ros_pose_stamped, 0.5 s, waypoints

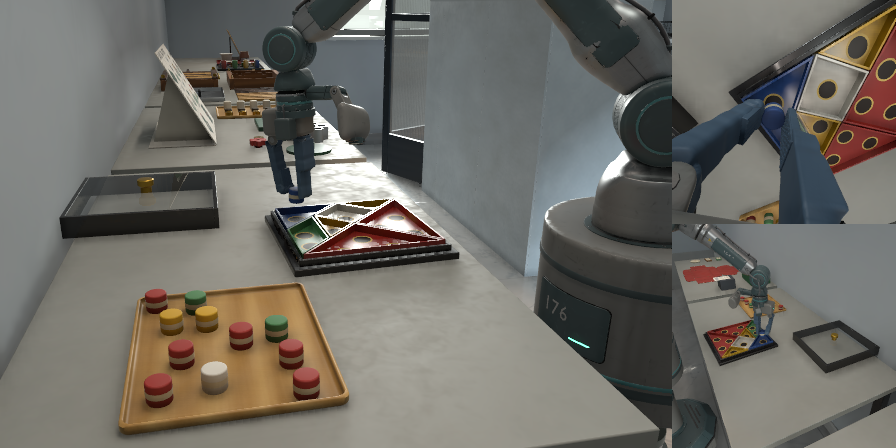R 464 -371 73, -4 7 -100, -58 81 8, 26. Base. Camera 854 653 394, -38 -86 -33, -91 41 0
pose: {position: {x: 0.4637, y: -0.3706, z: 0.0734}, orientation: {x: 0.302, y: -0.952, z: -0.040, w: 0.010}}
gripper: {position: 0.0260}
base: {forward: 0.0000, left: 0.0000, turn_left: 0.000}

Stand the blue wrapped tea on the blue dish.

pose: {position: {x: 0.4633, y: -0.3694, z: 0.0575}, orientation: {x: 0.302, y: -0.952, z: -0.040, w: 0.010}}
gripper: {position: 0.0203}
base: {forward: 0.0000, left: -0.0001, turn_left: 0.000}
